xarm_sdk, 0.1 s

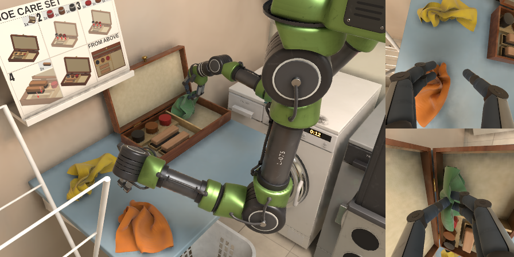R 744 -230 990, 35 4 -93, -93 -10 -36, 0, tips 0 -7 143, 12 8 146, -12 7 146. L 510 296 1022, 49 -9 -87, 6 -99 13, 50, tips 0 34 146, 12 -33 146, -12 -33 147. Base. Camera -179 808 1815, 53 -61 -59, -75 -66 -1
right.set_servo_cartesian([744.2, -229.9, 990.1, -159.1, 0.0, -84.1])
right.set_gripper_position(0)
right.move_thumb(0.0, -7.0, 143.4)
right.move_index(11.5, 7.9, 145.8)
right.move_middle(-11.5, 6.5, 146.1)
left.set_servo_cartesian([509.9, 296.3, 1021.5, 171.3, -28.7, 7.5])
left.set_gripper_position(338)
left.move_thumb(0.0, 34.1, 145.5)
left.move_index(11.5, -33.2, 146.4)
left.move_middle(-11.5, -33.1, 146.5)
base.move(0.0, 0.0, 0.0)

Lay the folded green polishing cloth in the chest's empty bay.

right.set_servo_cartesian([738.6, -229.9, 985.2, -159.1, 0.1, -84.1])
right.move_thumb(0.0, 2.0, 139.2)
right.move_index(11.5, -0.9, 141.7)
right.move_middle(-11.5, -2.8, 141.8)
left.set_servo_cartesian([510.0, 296.3, 1021.5, 171.2, -28.7, 7.6])
left.set_gripper_position(337)
left.move_thumb(0.0, 34.5, 145.2)
left.move_index(11.5, -33.9, 146.4)
left.move_middle(-11.5, -33.6, 146.3)
